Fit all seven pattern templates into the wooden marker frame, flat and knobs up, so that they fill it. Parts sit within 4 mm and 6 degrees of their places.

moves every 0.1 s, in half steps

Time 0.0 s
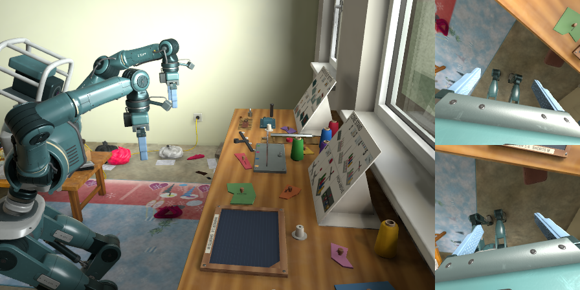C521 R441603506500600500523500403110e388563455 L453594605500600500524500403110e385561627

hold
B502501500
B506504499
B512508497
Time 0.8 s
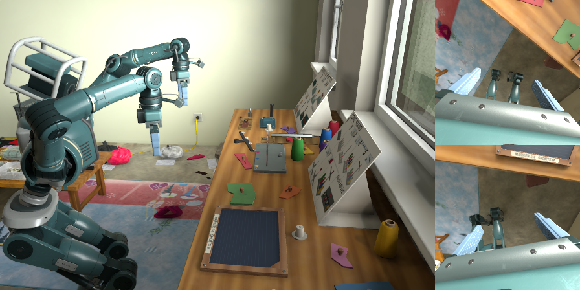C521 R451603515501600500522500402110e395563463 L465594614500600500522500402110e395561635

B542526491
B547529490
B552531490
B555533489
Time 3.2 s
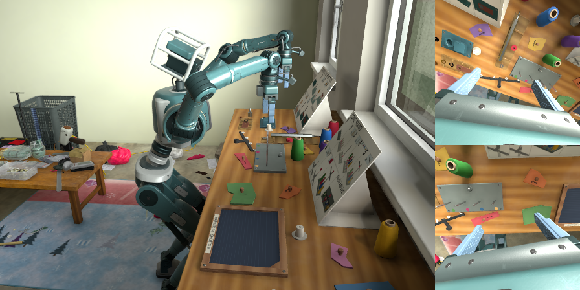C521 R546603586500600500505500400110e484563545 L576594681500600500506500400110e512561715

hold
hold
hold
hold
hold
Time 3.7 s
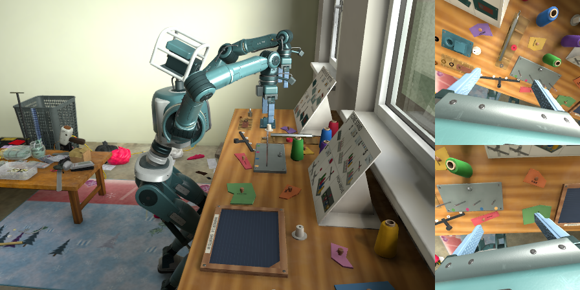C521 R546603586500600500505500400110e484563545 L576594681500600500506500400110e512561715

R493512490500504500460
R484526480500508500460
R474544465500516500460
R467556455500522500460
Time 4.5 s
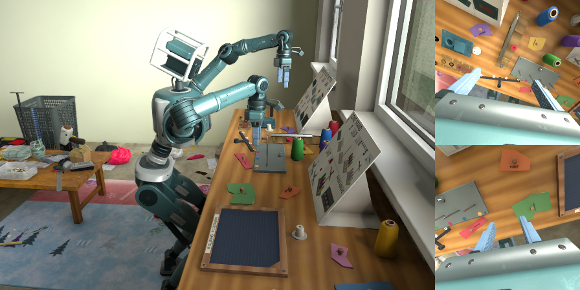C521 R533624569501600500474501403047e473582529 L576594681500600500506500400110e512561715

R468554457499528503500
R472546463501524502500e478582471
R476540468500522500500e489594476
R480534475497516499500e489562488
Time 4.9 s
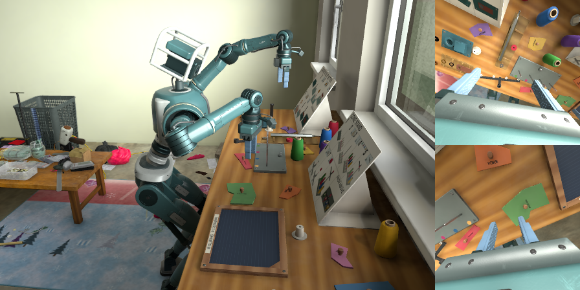C521 R528634562501600501458501409046e468602522 L576594681500600500506500400110e512561715

R485528481498512501500e467502498
R484524480498512501500e451460507
R484522480500512500500
R486524480500510500500
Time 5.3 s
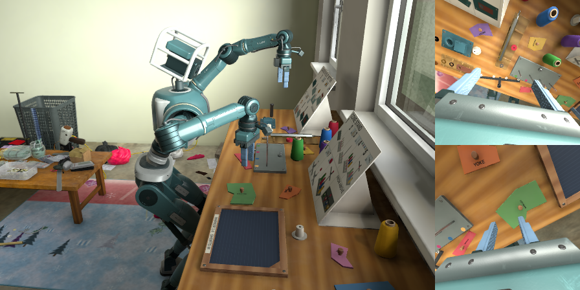C521 R525639557501600500450500413046e460599523 L576594681500600500506500400110e512561715

R486524480500510500500
R480532475500512500500
R477538470500514500500
R478536471500512500500
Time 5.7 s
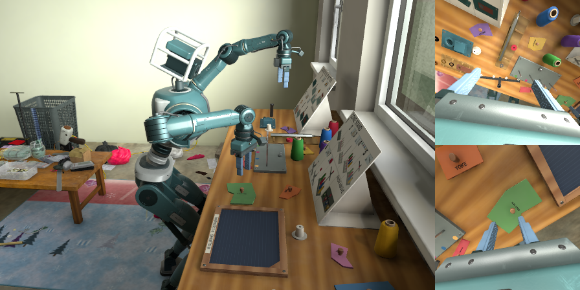C521 R521645553500600500443500418046e451593525 L576594681500600500506500400110e512561715

R484528480500508500500
R492516488500504500500
hold
hold
hold
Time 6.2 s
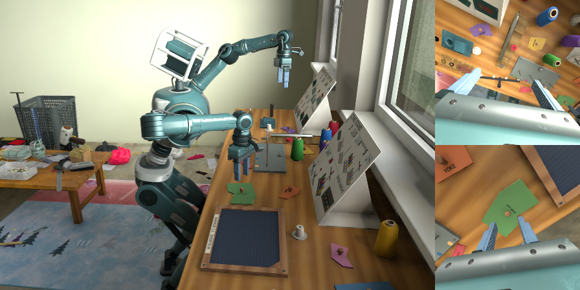C521 R519649550500600500440500420046e448591527 L576594681500600500506500400110e512561715

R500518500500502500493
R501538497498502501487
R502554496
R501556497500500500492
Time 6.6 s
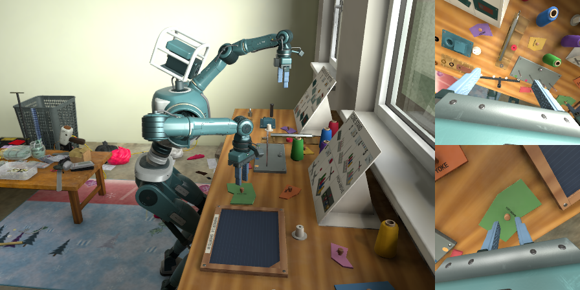C521 R519655549500600500440500420033e449591526 L576594681500600500506500400110e512561715

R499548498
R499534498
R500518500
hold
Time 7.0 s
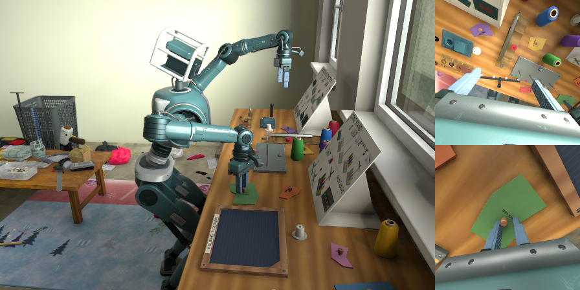C521 R519663549500600500440500420025e450592526 L576594681500600500506500400110e512561715

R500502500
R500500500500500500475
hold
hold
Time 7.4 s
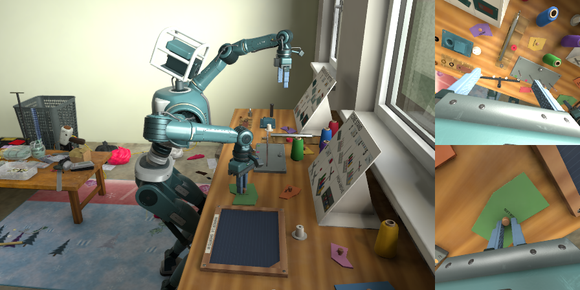C521 R519663549500600500440500420015e450592526 L576594681500600500506500400110e512561715

hold
hold
hold
R500480500
R499458496500504500500
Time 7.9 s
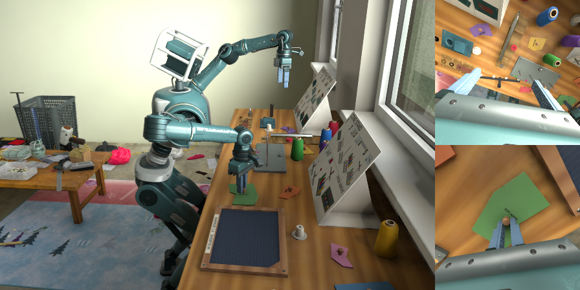C521 R519663549500600500440500420013e450592526 L576594681500600500506500400110e512561715

R501440473500522500500
R499436445500542500500
R497450417500560500500
R496472399498572501500
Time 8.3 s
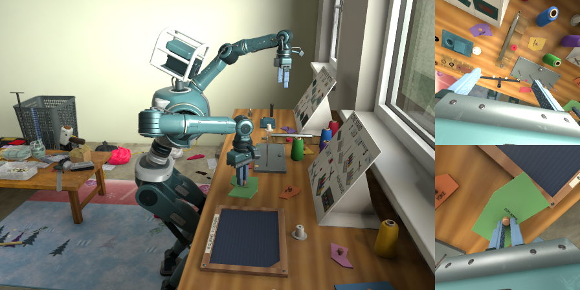C521 R519650539500600500421500439013e445588528 L576594681500600500506500400110e512561715

R497488389498582501500
R497494386497588499500
R496498384497590499500
R495500387497588499500
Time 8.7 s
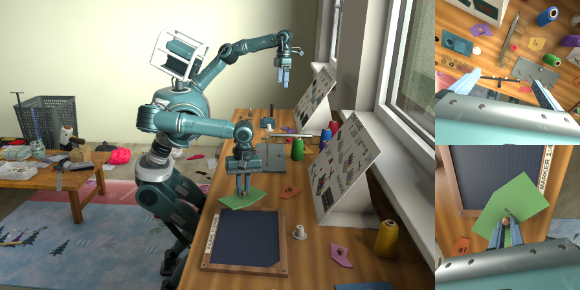C521 R518648516500600500400500497013e445585530 L576594681500600500506500400110e512561715

R497506389498584501500
R496508391498578501500
R497514403499564498500
R496516420497548499500
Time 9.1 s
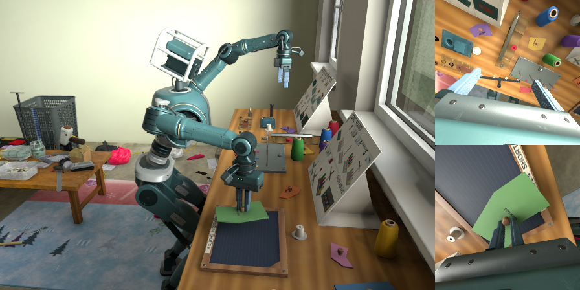C521 R517649493500600500414500550013e451587528 L576594681500600500506500400110e512561715

R499522445498532501500
R502524467498520501500
R502516484499510498500
R499506496
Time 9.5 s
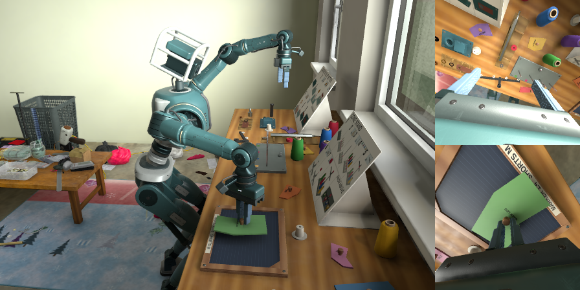C521 R517653485500600500424500564013e454590526 L576594681500600500506500400110e512561715

R500500500500500500500
hold
hold
R504510502
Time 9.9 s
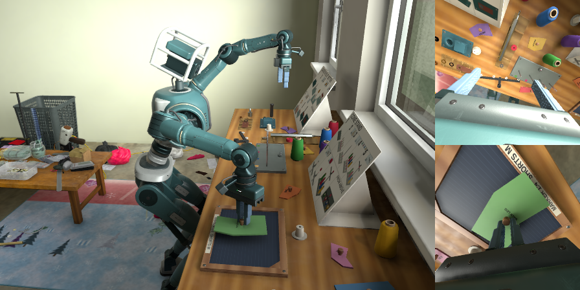C521 R517653485500600500424500565013e455590526 L576594681500600500506500400110e512561715

R507522503
R506528501
R503524501
R500518500
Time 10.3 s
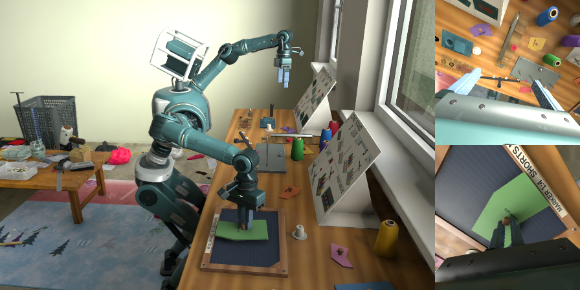C521 R518658485500600500424500565013e456591525 L576594681500600500506500400110e512561715

R500514500
R498508501
R498506501
R497504499
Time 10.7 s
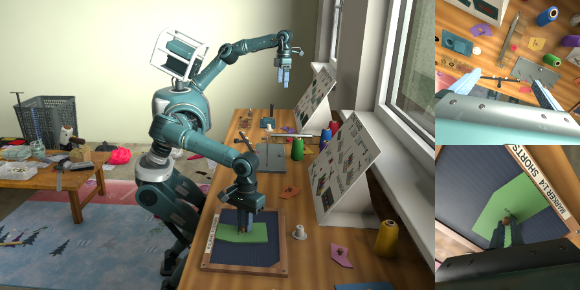C521 R518661485500600500424500564013e456592525 L576594681500600500506500400110e512561715

R500504500
hold
hold
R500502500500500500512
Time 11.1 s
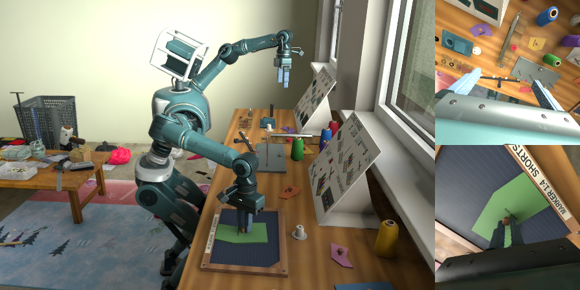C521 R518661485500600500424500564013e456592525 L576594681500600500506500400110e512561715

hold
hold
hold
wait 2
R500478500500500500521
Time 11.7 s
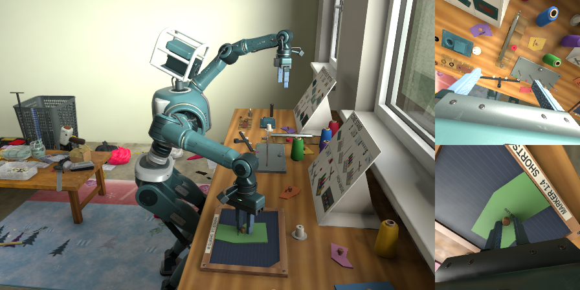C521 R518661485500600500424500564025e456592525 L576594681500600500506500400110e512561715

R501456504500498500500
R507442532500488500500
R514448563500474500500
R521462587500464500500e480484509
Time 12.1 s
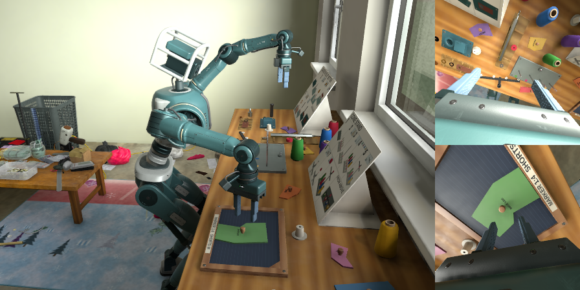C521 R519651492500600500418500557046e453588527 L576594681500600500506500400110e512561715

R525480601500460500500
R527492610502456499500
R526496613502452499500
R525498611502450499500
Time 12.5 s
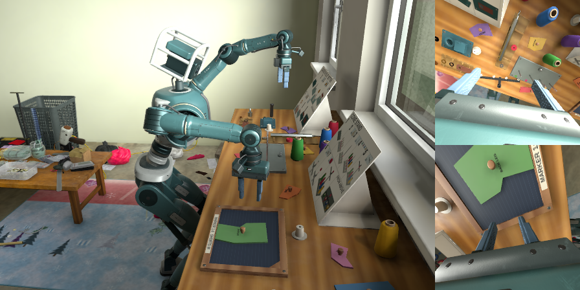C521 R524648514501600499404501529046e451586528 L576594681500600500506500400110e512561715

R525500611501448502500
R523500612501444502500
R519502613502444499500
R514502614502442499500
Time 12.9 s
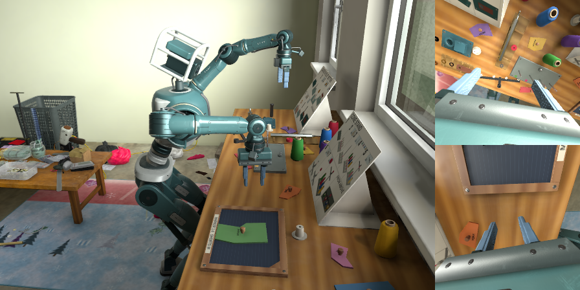C521 R529648537501600499401500490046e455590526 L576594681500600500506500400110e512561715

R512500610501444502500
R510500593501452502500
R505502572503462501500
R502500564502468499500e544556490
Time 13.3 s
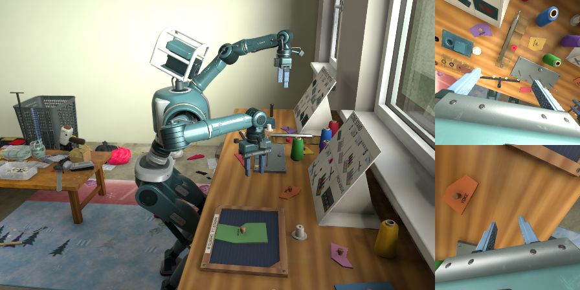C521 R531648557500600500410500456046e465599523 L576594681500600500506500400110e512561715

R502500559502470499500e545544496
R499500552500474500500e534502504
R498500547500476500500e520452511
R499498549500476500500
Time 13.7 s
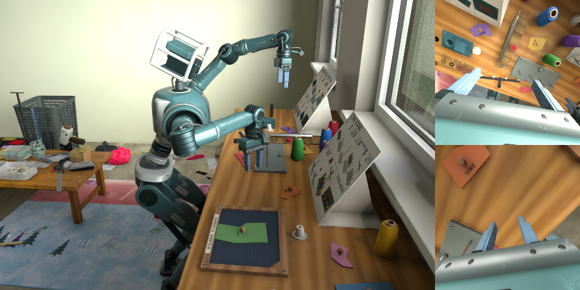C521 R531648568500600499421500439046e472600523 L576594681500600500506500400110e512561715

R499500549503476501500
R497500560503470501500
R495498585502460499500
R490498606500452500500
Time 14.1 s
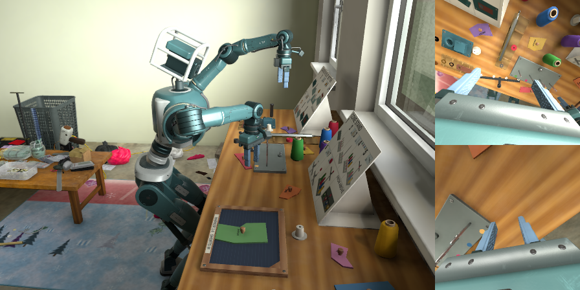C521 R531648582500600500437500422046e478585529 L576594681500600500506500400110e512561715

R487500613500448500500
R486502614502450499500
R485502612503456501500
R487502606503462501500e570462574
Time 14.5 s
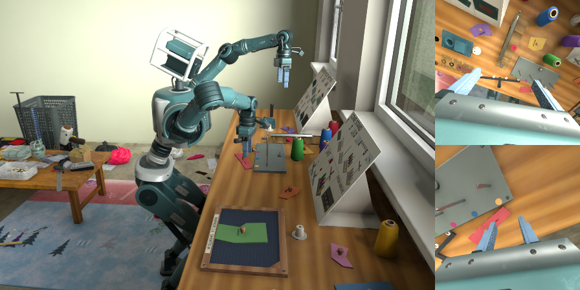C521 R528649605500600499468499405046e493569544 L576594681500600500506500400110e512561715

R490500592503468501500e567488559
R492502573502476499500e560506542
R494502555502484499500e549514529
R498502536502490499500e533514516
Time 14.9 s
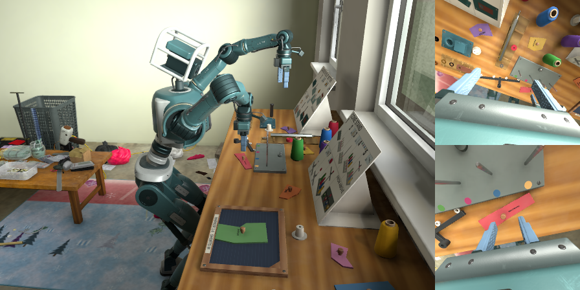C521 R526649622500600500486500401046e506568554 L576594681500600500506500400110e512561715

hold
R499500503
hold
hold
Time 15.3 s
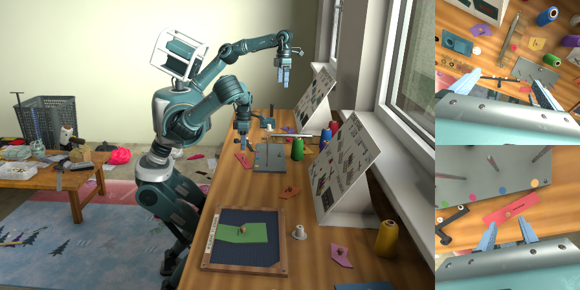C521 R525650624500600500488500401046e508569555 L576594681500600500506500400110e512561715

R502518499500500500493e514518495
R501536497500500500486e525532495
R501550497e529532500
R500552500500500500489
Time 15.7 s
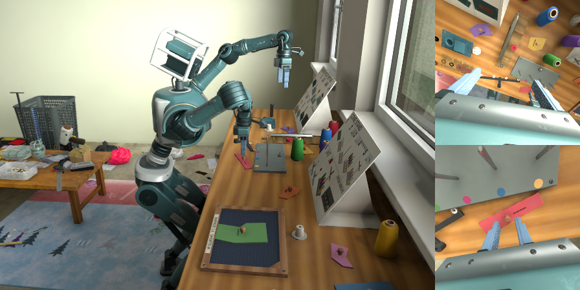C521 R526657623500600500488500401028e512574554 L576594681500600500506500400110e512561715

R500544500
R500532500
R499518498
hold
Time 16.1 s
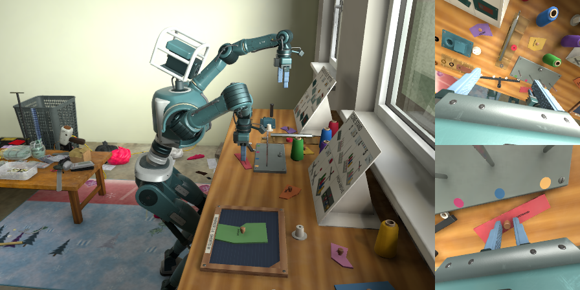C521 R526663623500600500488500401025e515576556 L576594681500600500506500400110e512561715

R500500500
R500500500500500500475
hold
hold
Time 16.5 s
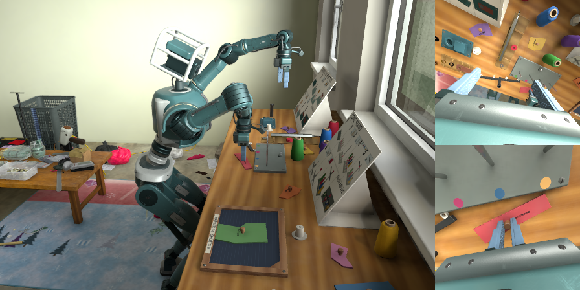C521 R526663623500600500488500401014e515576556 L576594681500600500506500400110e512561715

hold
hold
hold
R501480502 L505514511500498500460
R503456501500502500500 L510532522500496500460
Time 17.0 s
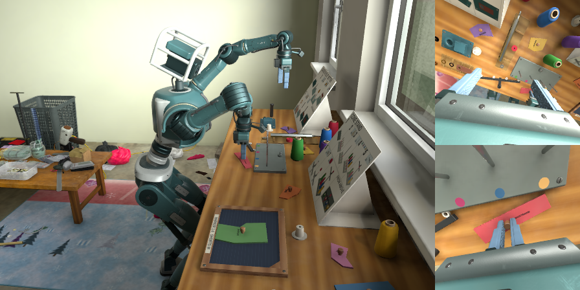C521 R526661623500600500488500401013e514575556 L576596683500600500507500400103e512561715

R504430499500504500500 L517554539500492500460e511518548
R507412493500506500500 L522568550500490500460
R516402484500508500500 L528578559500486500460
R525402473500510500500e461492471 L527582561500484500465e517534556
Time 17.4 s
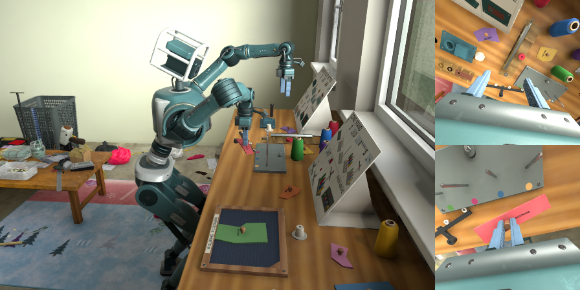C521 R528642621501600500483501401013e506571552 L581611693500600500515500401067e515565726

R540412459500512500500 L527584561500482500500e517540556
R553428447498514501500 L527584561500482500500e517548554
R565446436498514501500 L529584560500482500500
R570464428500514500500 L529584560500482500500
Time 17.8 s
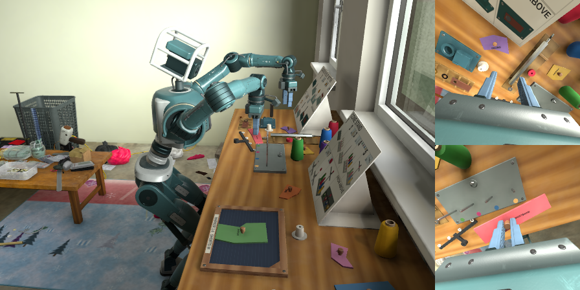C521 R539628609500600501474501403013e500572545 L587628706499600500528500404046e519575736

R574480423500514500500 L527582561500484500500e513548537
R577490421499514498500 L525580558502486499500e514550534
R578498423497514499500 L523572552502488499500
R576504424497514499500 L520558540499490498500
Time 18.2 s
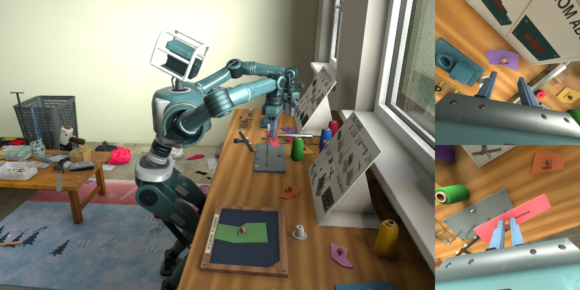C521 R555626593500600501464501407013e500576542 L592644717500600500537500407046e522584743

R575510422499512498500 L514544531
R573512426499510498500 L509532520500496500500
R563516436499510498500 L504516509
R552522448499508498500 L502504503
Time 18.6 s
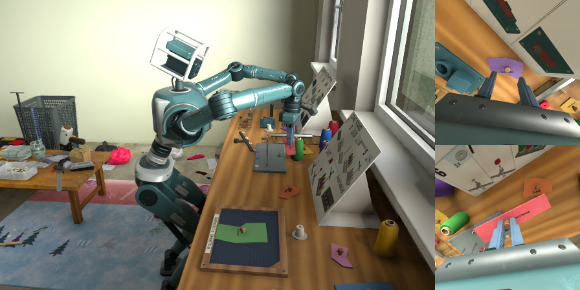C521 R569628578500600501457501410013e503579542 L594650721500600500539500408046e523588744

R537524465499504498500
R523524480e512516499
R509516492500502500500
hold
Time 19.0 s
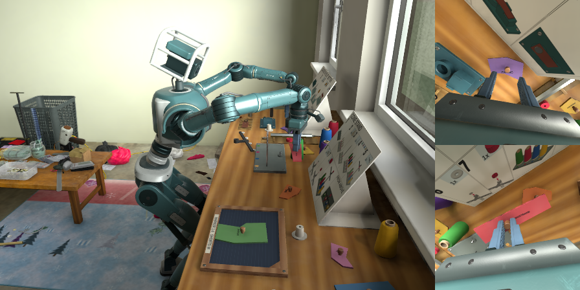C521 R573632574500600501456501410013e505582542 L594650721500600500539500408046e523589744

R500500500
hold
L500504500500500500493
L500518500
L500536500500500500488
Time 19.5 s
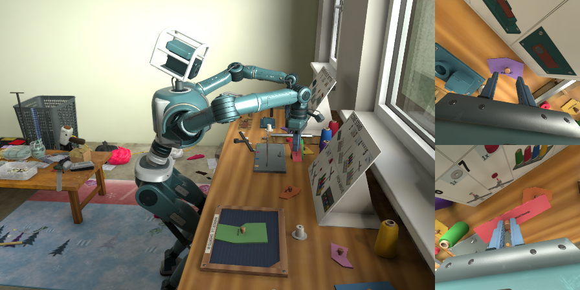C521 R573632574500600501455501410013e505582542 L594652721500600500539500408034e523589744

L500552500
L498558501500500500492
L498548501
L500534500
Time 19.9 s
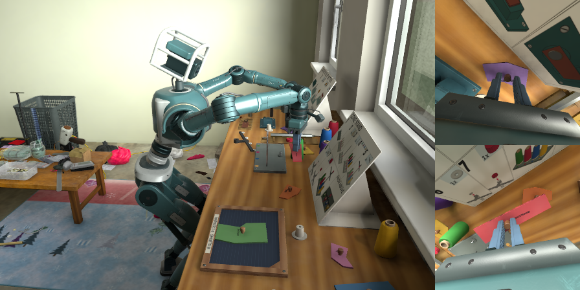C521 R573632574500600501455501410013e505582542 L594663721500600500540500408025e524594746

L502518499
L500506500
hold
L500498500500500500475
